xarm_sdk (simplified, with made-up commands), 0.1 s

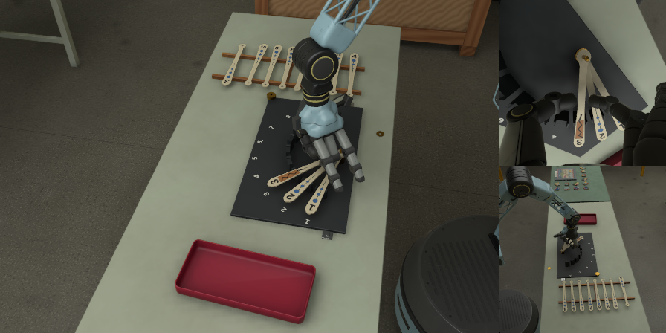R 636 -20 39, -6 13 -99, -41 90 15, 18, tips 0 -22 158, 30 124 157, 0 20 160, -30 124 157. Camera 855 937 1008, -3 -70 -71, -100 8 -4
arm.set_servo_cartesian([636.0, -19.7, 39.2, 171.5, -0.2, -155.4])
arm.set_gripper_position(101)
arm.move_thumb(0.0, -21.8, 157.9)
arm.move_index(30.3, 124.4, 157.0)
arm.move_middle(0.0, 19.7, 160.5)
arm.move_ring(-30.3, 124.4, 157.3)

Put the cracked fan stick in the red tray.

arm.set_servo_cartesian([636.1, -18.7, 32.0, 171.5, -0.2, -155.4])
arm.set_gripper_position(48)
arm.move_thumb(0.0, -17.5, 157.9)
arm.move_index(30.3, 123.9, 157.4)
arm.move_middle(0.0, 14.4, 159.6)
arm.move_ring(-30.3, 124.0, 157.4)
